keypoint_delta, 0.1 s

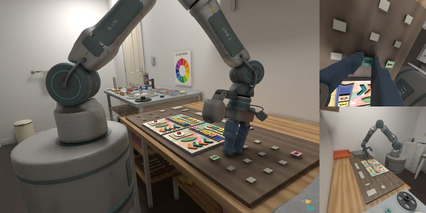R 201 286 534, -25 96 -13, -84 -29 -46, 24. Camera 319, -2 23 97, 100 7 0

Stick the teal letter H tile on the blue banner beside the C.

R502498501496499499504502503
